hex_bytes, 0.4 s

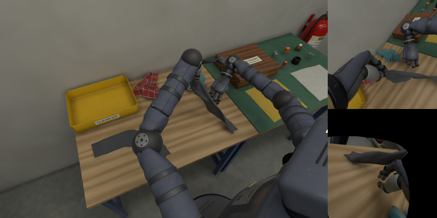R 282 807 638, -14 97 -20, -54 -25 -81, 8, tips 16 35 124, 23 58 125, 6 58 125, -10 40 66, -21 39 60. L 138 596 604, 14 99 1, -9 2 -100, 0, tips 14 -39 125, 23 -49 125, 4 -42 122, -10 -43 56, -22 -42 51. Base. Camera 875, -1 81 59, 100 1 0

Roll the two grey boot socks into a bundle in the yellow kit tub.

7FB7EF8477F1803800E5F7F27DA81980682D80D7FF82A80C7F37FF80F8057F38059137AA73E7F48538E5FFF800800800800800800800800800800800800800800800800800800
